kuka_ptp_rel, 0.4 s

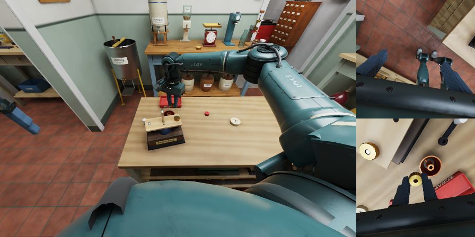R joints 96 32 -104 75 -82 80 -86, 556 -192 147, 0 1 -100, 79 61 0, 24. L joints 121 60 -104 106 -72 98 -135, 421 292 300, 0 0 -100, 0 -100 0, 110. Torso joints 403. Base. Head -23 46. Camera 104 -31 532, 64 -27 -72, -39 -92 0

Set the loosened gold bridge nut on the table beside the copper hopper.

R: PTP_REL {A1 -2.95, A2 0.43, A3 -3.32, A4 -11.33, A5 1.88, A6 -3.86, A7 32.31}
R: GRIP(0.2)
L: PTP_REL {A1 0.06, A2 -0.04, A3 0.03, A4 -0.08, A5 0.06, A6 0.09, A7 -0.02}
